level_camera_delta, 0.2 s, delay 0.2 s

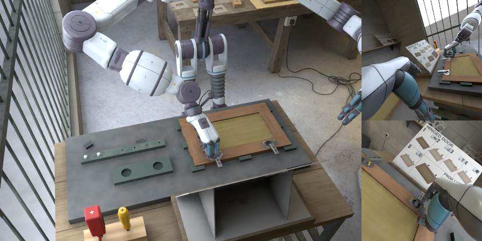R 106 1016 790, 5 98 -20, 42 -20 -88, 0, tips 25 45 133, 27 69 135, 9 54 86. L 627 887 891, -42 91 -7, 59 33 74, 119, tips 21 14 152, 30 -130 154, 6 -130 154. Base. Camera 1078, 0 72 69, 100 0 0

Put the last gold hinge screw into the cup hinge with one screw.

R499501499504500501500t500501500i500499499m500500500 L500500500i500500500 B500500500
